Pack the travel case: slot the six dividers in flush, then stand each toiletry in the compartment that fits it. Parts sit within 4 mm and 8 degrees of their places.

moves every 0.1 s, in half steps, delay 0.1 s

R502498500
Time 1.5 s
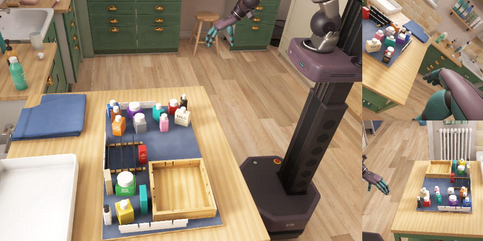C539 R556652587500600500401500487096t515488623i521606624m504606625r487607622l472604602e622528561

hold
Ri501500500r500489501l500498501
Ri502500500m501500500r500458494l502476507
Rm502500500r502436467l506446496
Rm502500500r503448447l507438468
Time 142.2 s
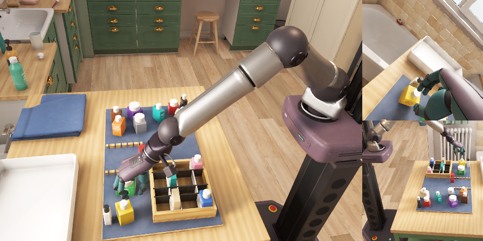C539 R472684389500600500404500472025t515527625i524567626m506567625r490540566l479540559e565582420

R416526481500494500500
R444524487
R471516494
hold
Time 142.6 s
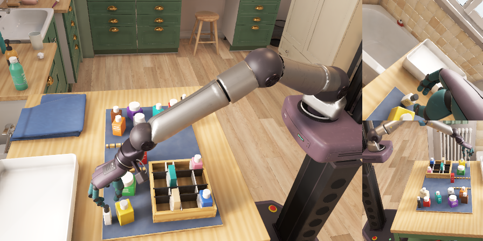C539 R459687386501600501405501470025t515527625i524567626m506567625r490540566l479540559e558592421

hold
hold
hold
R502512502
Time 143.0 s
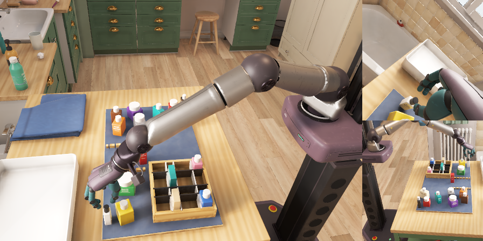C539 R457688386500600500405500469025t515527625i524567626m506567625r490540566l479540559e557595421

R501524504
R501534504
R501534504
R504528503
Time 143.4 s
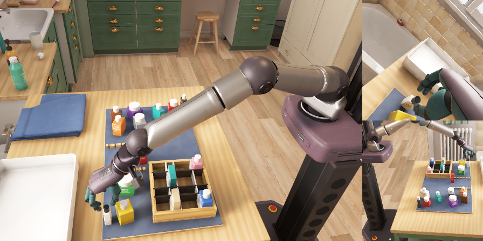C539 R457693386500600500405500469025t515527625i524567626m506567625r490540566l479540559e556598421

R504518503498502502500t500506500i500494500m500495500
R504512503
Rt500506500i500494500m500495500
R502502502500500500500t500505500i500494500m500495500
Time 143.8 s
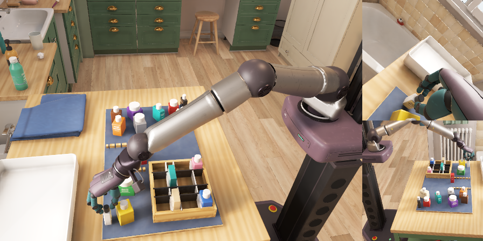C539 R457696386500600500405500470015t515532625i524562626m506562625r490540566l479540559e556599421

Rt500505500i500494500m500495500
Rt500501500i500494500m500497500
Rt500503499i500498499
Rt501510497i499496498m500496498r500500499
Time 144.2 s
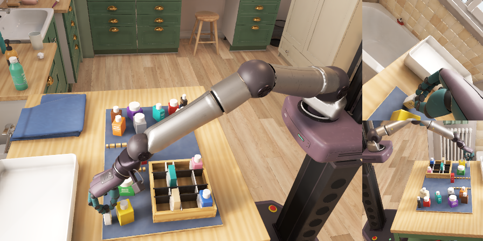C539 R457696386500600500405500470011t515532625i524557626m506560626r490540566l479540559e556599421

Rt501518494i498494497m500493496r500500497l500500497
R502496502t502521492i498491496m499491495
R502488502i498491497r500500497
R502474502t502519493m499490496r500500497l501501498
